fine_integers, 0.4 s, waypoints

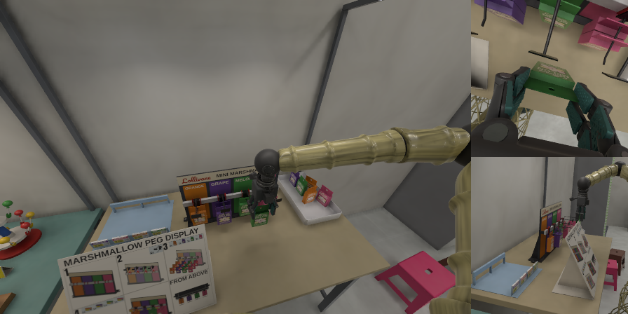R 545 -105 243, 0 0 -100, 23 -97 0, 69. Base. Camera 140 0 760, 84 0 -55, 0 -100 0
54478,-10507,24277,31174,3565,18,6900,0,0,0

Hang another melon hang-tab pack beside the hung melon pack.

54859,-8179,22993,31255,3542,17,6676,15,1,5
